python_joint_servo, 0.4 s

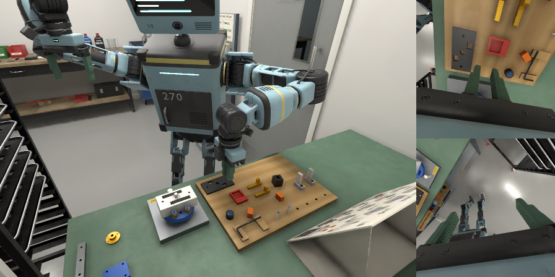R joints 138 47 -84 98 118 -115 58, 410 -257 410, 0 0 -100, 0 -100 0, 110. L joints 116 51 -104 109 -87 82 4, 457 253 122, 0 0 -100, 80 60 0, 21. Torso joints 480. Base. Camera 1008 296 603, -83 -16 -53, -19 98 0
right.servo_j([2.410, 0.821, -1.459, 1.706, 2.053, -2.007, 1.016])
right.gripper.move(0.110)
left.servo_j([2.021, 0.886, -1.817, 1.898, -1.512, 1.425, 0.070])
left.gripper.move(0.021)
torso.move(0.480)
base.move(0.000, 0.000, 0.000)

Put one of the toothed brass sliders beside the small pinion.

right.servo_j([2.409, 0.821, -1.460, 1.706, 2.052, -2.007, 1.016])
left.servo_j([1.998, 1.167, -1.843, 2.068, -1.588, 1.424, -0.030])
